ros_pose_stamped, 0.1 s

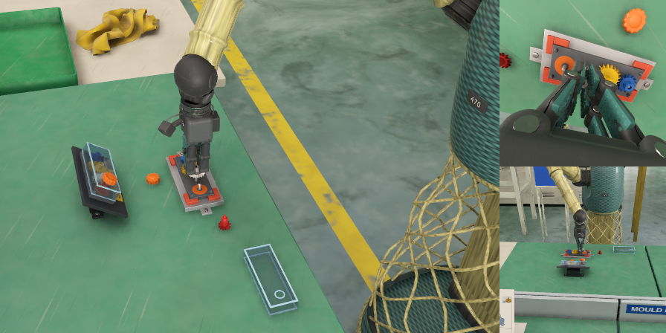R 764 -199 72, 0 0 -100, -7 -100 0, 7. Base. Camera 1098 850 961, -32 -71 -63, -93 37 4
pose: {position: {x: 0.7637, y: -0.1987, z: 0.0719}, orientation: {x: 0.999, y: -0.035, z: 0.002, w: 0.002}}
gripper: {position: 0.0067}
base: {forward: 0.0000, left: 0.0000, turn_left: 0.000}

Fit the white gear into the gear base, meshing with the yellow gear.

pose: {position: {x: 0.7639, y: -0.1990, z: 0.0626}, orientation: {x: 0.999, y: -0.042, z: 0.002, w: 0.002}}
gripper: {position: 0.0002}
base: {forward: 0.0001, left: 0.0000, turn_left: 0.000}
